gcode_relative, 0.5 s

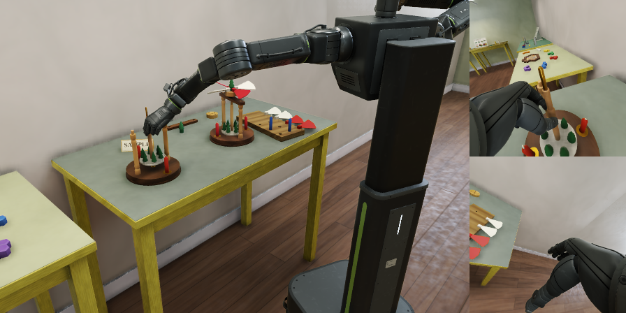R 371 -251 1261, 0 0 -100, 99 -10 0, 81, tips 13 -10 103, 18 89 104, 3 90 105, -11 90 102, -24 88 86. L 336 715 1009, 43 25 -87, 48 -88 -1, 4, tips 14 -27 104, 13 -49 105, 6 -38 53, -9 -36 47, -18 -35 42. Base. Camera -931 929 1521, 83 -35 -44, -39 -92 0

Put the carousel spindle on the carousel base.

T2 G91 G1 X0.3 Y-0.6 Z-10.6 A0.0 B0.0 C0.0 S0.0
